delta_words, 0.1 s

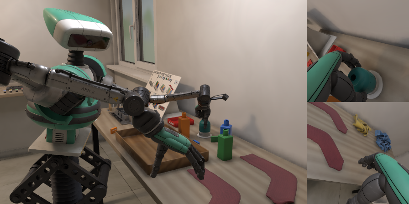R 51 360 667, 0 100 0, 100 0 6, 96, tips 15 -12 123, 21 106 124, 4 106 125, -13 107 122, -28 104 102. L 266 489 1424, 0 100 0, -10 0 -99, 56, tips 10 -10 124, 24 -81 125, 6 -82 125, -10 -42 56, -22 -42 51. Base. Camera 556, -1 25 97, 100 2 0

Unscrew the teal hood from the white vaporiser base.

R left 1 tipaway 0 L up 1 near 1 tipaway 0 open 5t501504500i500496500m500496500r500500501l501500500 B500500500
